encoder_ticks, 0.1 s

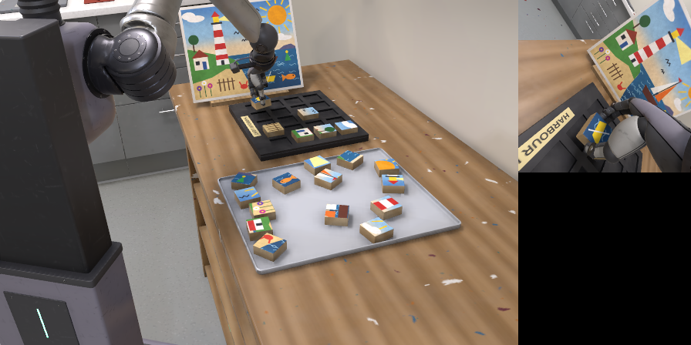R joints 126 -5 -25 96 -90 37 63, 546 -231 67, -3 -13 -99, 85 52 -10, 39, tips 13 12 104, 20 64 105, 6 64 105, -8 36 47. Torso joints 749. Base. Camera -721 -599 610, 83 25 -51, 26 -96 -5
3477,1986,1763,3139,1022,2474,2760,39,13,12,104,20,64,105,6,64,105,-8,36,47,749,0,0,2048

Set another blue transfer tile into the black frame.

3477,1986,1764,3139,1022,2474,2760,24,14,28,102,20,57,104,5,57,104,-8,36,47,749,0,0,2048
